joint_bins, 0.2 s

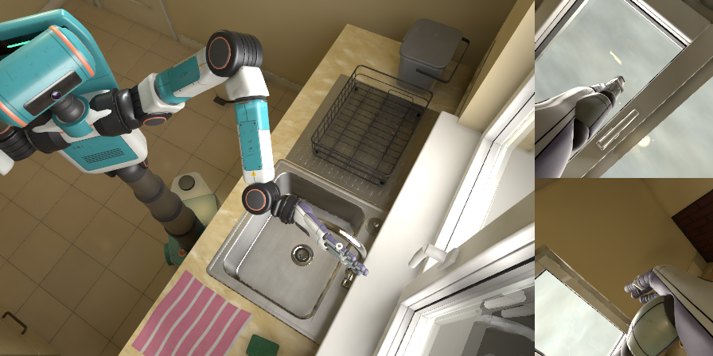R joints 98 49 -30 113 -101 74 -63, 419 -116 1767, 27 96 -10, 96 -27 0, 93, tips 15 -10 122, 21 103 119, 4 105 123, -13 105 119, -28 101 98. L joints -18 132 -5 105 20 -64 31, 517 620 1492, 6 100 6, -100 6 7, 24, tips 56 -104 74, 27 -140 92, 4 -145 102, -17 -139 96, -40 -120 81. Torso joints 648. Camera 741 442 2295, -43 2 -90, 23 97 -9

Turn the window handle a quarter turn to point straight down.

128 127 127 128 127 128 128 255 128 128 128 128 128 128 128 128 128 128 128 128 128 128 128 135 127 127 142 129 118 126 73 128 128 128 128 128 127 128 126 125 128 127 127 128 128 127 128
